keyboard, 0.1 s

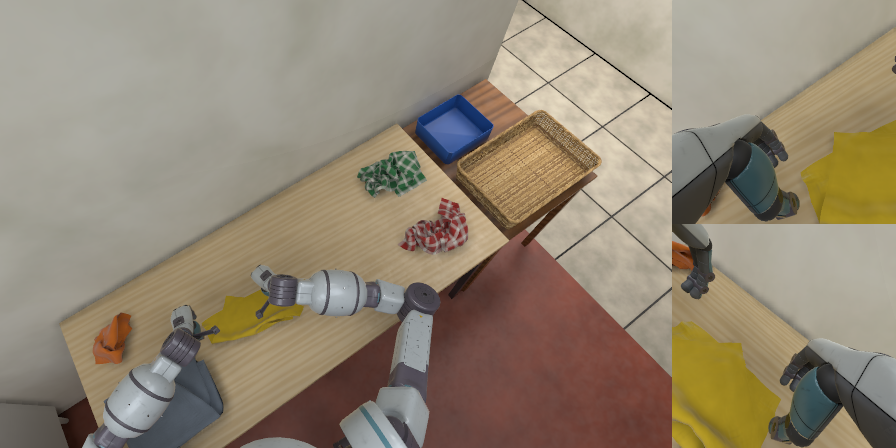R -291 1426 438, 2 100 1, -65 0 76, 53, tips 21 21 153, 30 94 154, 6 95 154. L -531 1413 301, -1 100 -1, 56 0 -83, 54, tips 21 -21 154, 30 -95 155, 6 -95 155. Base. Camera 1500, -3 90 43, 100 4 0

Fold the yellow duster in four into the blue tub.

R> d1 f7 s1 L> d6 f8 w1 k1 e2 j1 x1
